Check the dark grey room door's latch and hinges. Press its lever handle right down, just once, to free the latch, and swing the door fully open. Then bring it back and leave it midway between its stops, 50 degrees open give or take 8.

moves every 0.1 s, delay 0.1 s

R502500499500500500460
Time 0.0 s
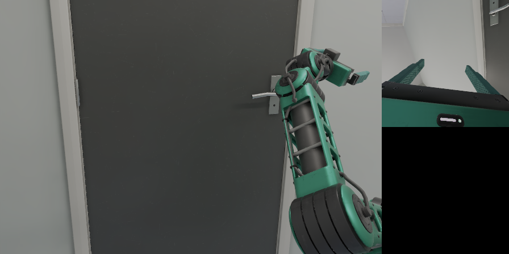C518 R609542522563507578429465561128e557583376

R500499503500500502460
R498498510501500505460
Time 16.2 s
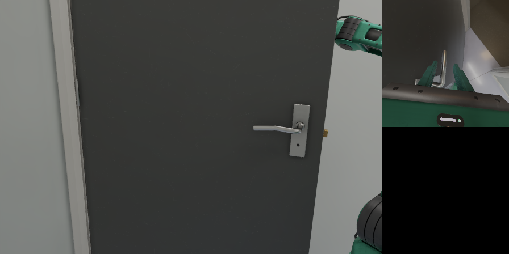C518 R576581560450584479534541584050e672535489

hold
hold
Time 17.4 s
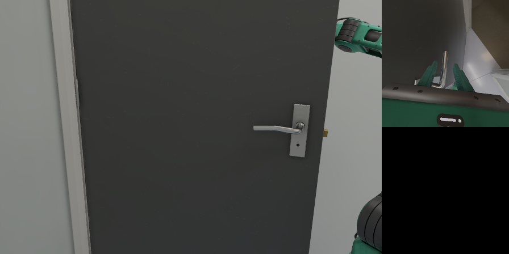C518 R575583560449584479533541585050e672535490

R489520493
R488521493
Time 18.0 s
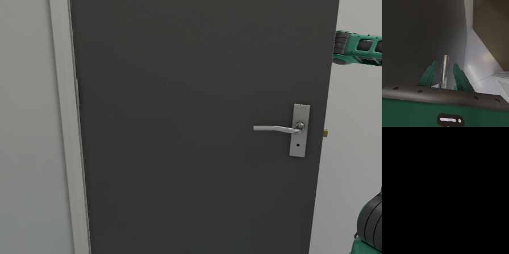C518 R567595557449583479533541585050e668533488

R500501498
hold
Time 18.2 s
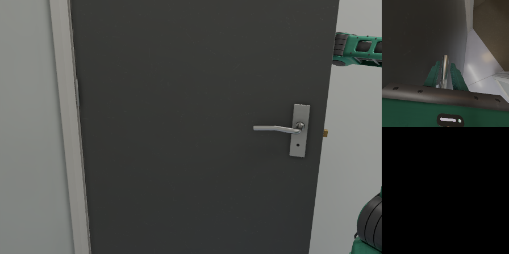C518 R567596556449584479532541585020e668533488

hold
hold
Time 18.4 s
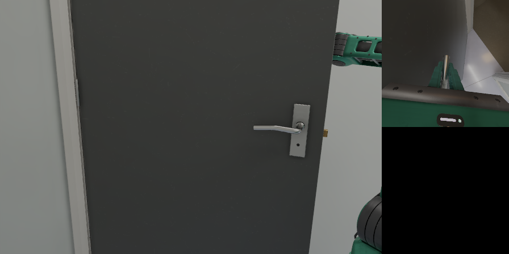C518 R567596556449583479532541585019e668533488

R501500499500500500495
hold
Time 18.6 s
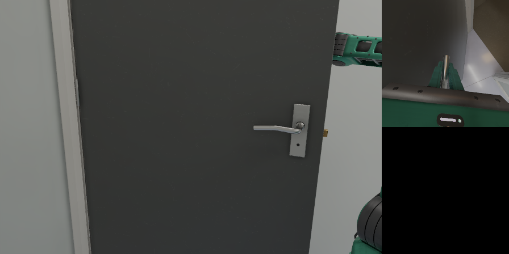C518 R567596556449583479532541585019e668533489

hold
R500500493500502499500
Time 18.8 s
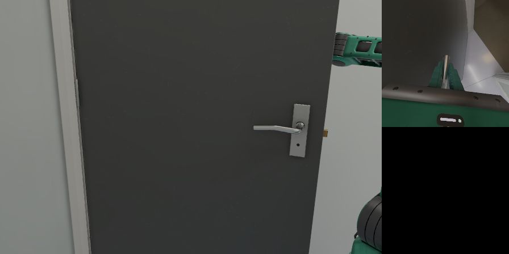C518 R567596556449583479531541586018e668533489

R499500487500503499500
R497500478500504498500
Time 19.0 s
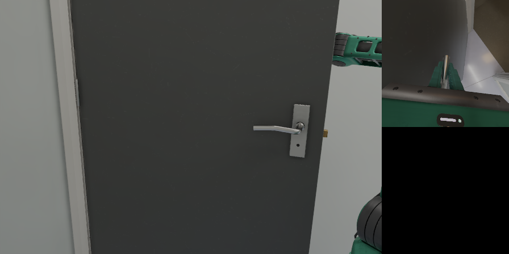C518 R566596555448583479532541585018e669533488

R496500473499504498500
R493500465499505497500
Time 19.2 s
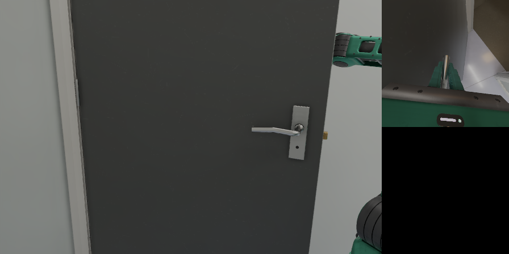C518 R565596550448583480534542584018e669532484

R491500460499506496500
R488500454498507496500
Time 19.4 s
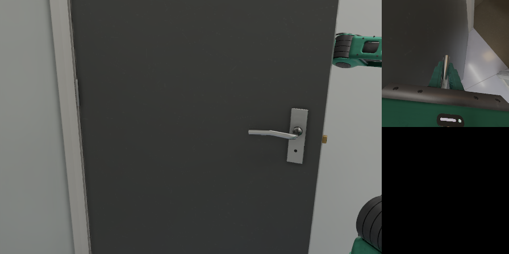C518 R563596542448583482538542582019e670531479

R486500452498507496500
R484500451498507496500
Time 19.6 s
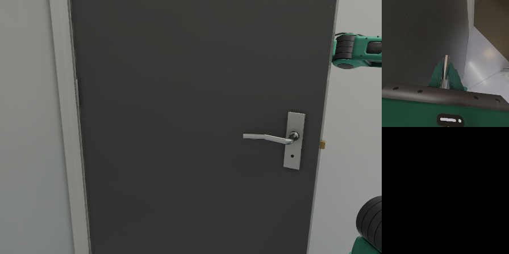C518 R560596532448584483543542580019e672530472

R482500450498507496500
R480500451498507496500
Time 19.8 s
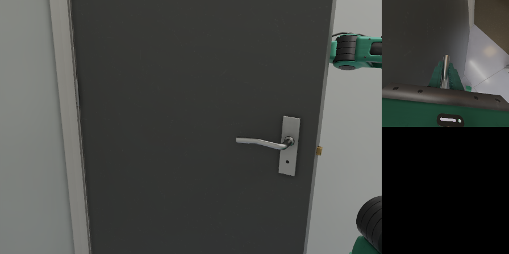C518 R556596522449585485548542577019e674530467

R479500451498507496506
R478500454498508496500
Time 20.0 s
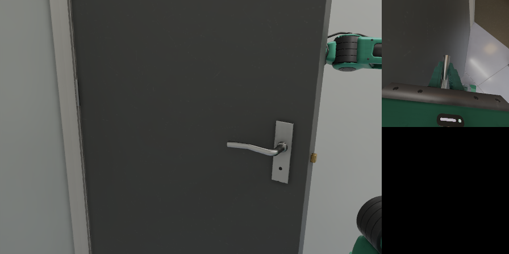C518 R551596511450585487552542574018e675530464

R476500454497508496500
R475499455497507497500e474489510
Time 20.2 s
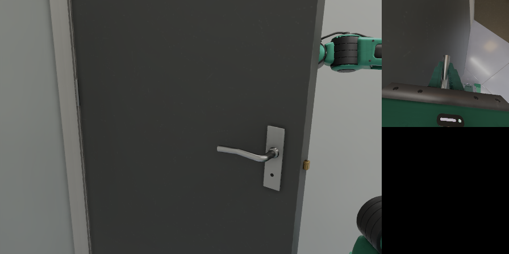C518 R545596501450586489557542570019e676530462

R474499456497507497500e470488510
R472499457498507497505e464485506
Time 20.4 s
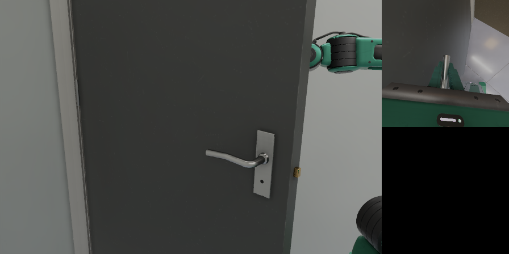C518 R539596492451586490561543566019e675530463

R470499457498507497500
R469499458497508498500
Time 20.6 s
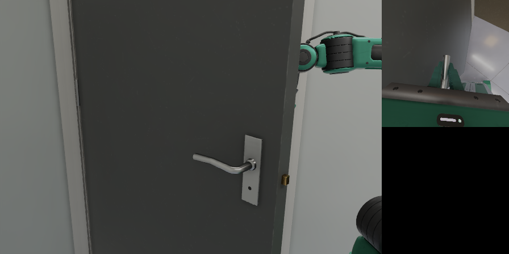C518 R532596483451587492566542562019e671528464

R468499460497508498500
R466499461497507498500
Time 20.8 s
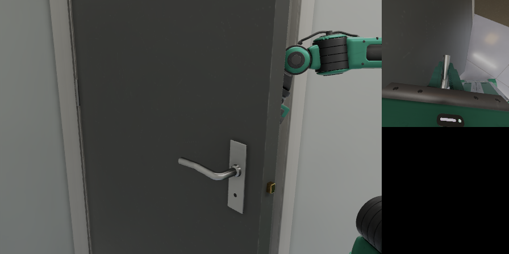C518 R525596474451587493570543557019e666526464

R465499462498507498500
R463499463498508498500
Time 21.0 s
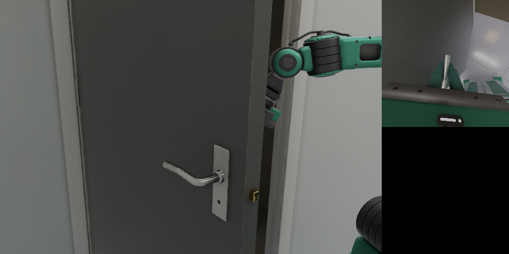C518 R517596466452587495573543553019e659524464

R463499464497508498500
R462499466497507498500
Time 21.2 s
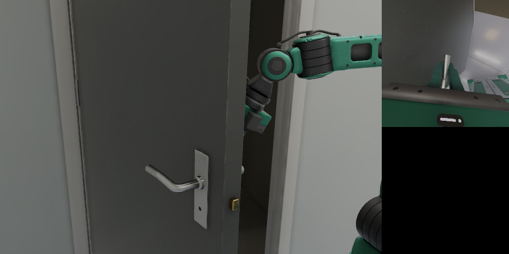C518 R509596458452588497576543548019e650521462

R462499468498507498500
R460499469498508498500
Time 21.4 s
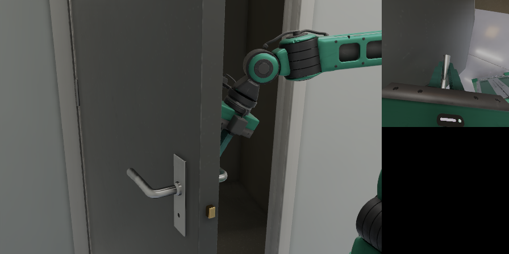C518 R500596451452588498579544544019e640519459

R459498470497508499500
R458498471497507499500
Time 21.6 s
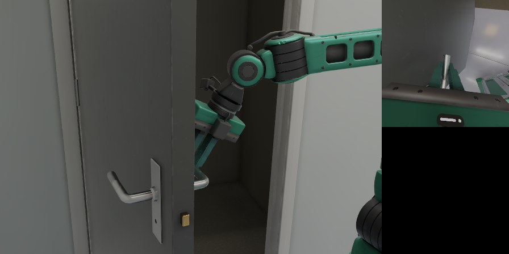C518 R490596444453588500581543538019e630518456

R457498472497508499500
R455498473498508499500
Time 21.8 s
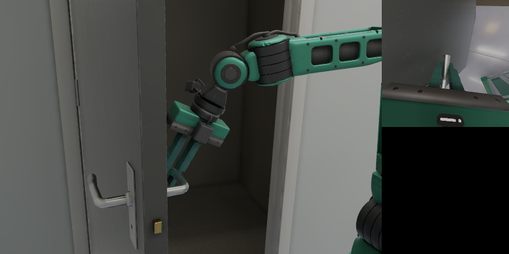C518 R481596438453588501584544533019e620518452

R456498476498508499500
R454498477498508500500
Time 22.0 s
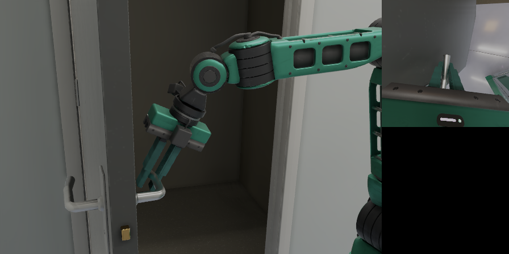C518 R471596433454589503586544528019e609520447

R454498478498508500500e441518475
R455498480498507500500e441522477
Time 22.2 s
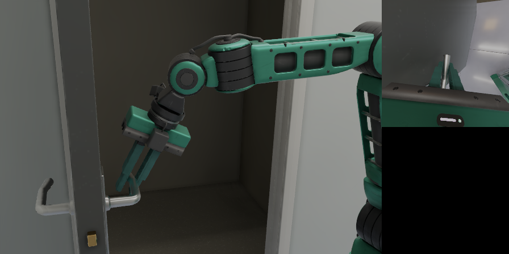C518 R460596428454589505587544522018e599522442

R458498483498507500500e443524481
R461498486498507500500e447525485
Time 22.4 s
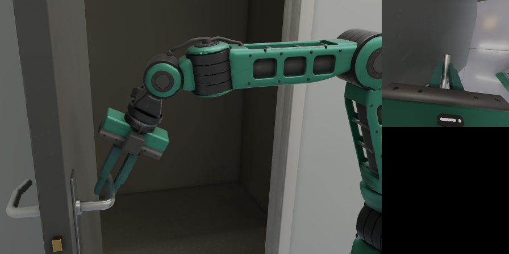C518 R450596424454589507588544517018e589526437

R467497488498506500500
R475497491498504500500
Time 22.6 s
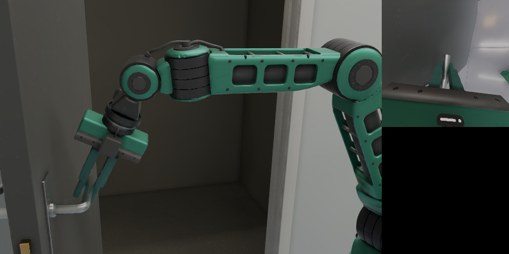C518 R441596422455589508589544512018e579530432

R479497493499503500500
R486497495499503500500
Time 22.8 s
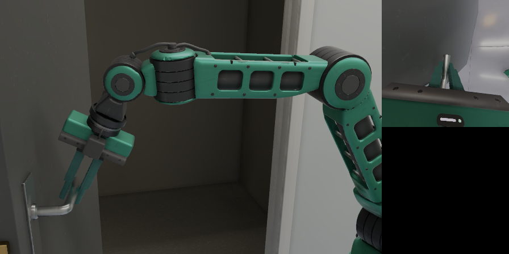C518 R436596420455589509589545509018e573534430

R490497496
R495497497499502500500
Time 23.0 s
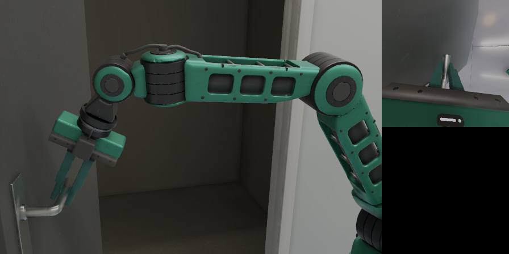C518 R432596419455589510589545508018e568537428

R496497498
hold
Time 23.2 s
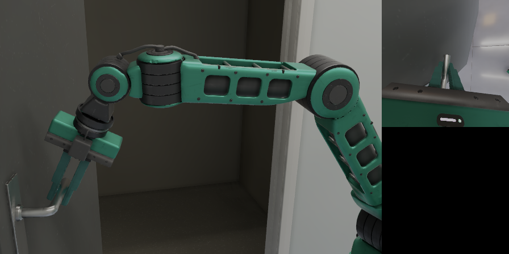C518 R431596419455589510589544507018e567538428

R498497498
hold
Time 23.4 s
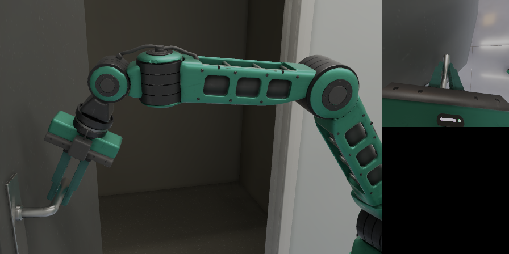C518 R431596419455589510589544507018e566538428

hold
R503498499499500500500
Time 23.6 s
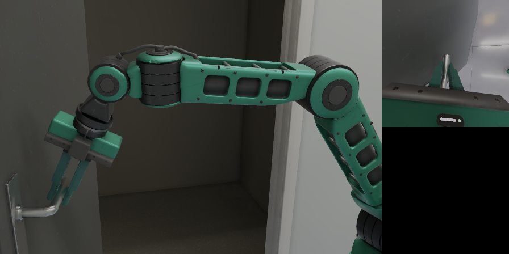C518 R431596419455589510589544507018e566538428

R510498501499499500500
R521498504500498500500
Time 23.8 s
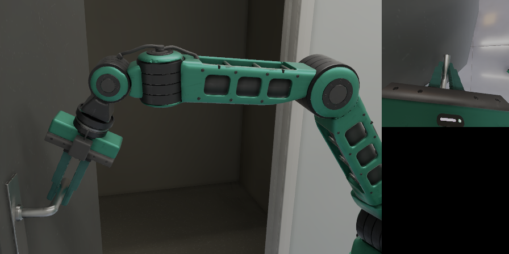C518 R431596419455589509589545507018e567538428

R529498506500497499500
R537498509501496499500
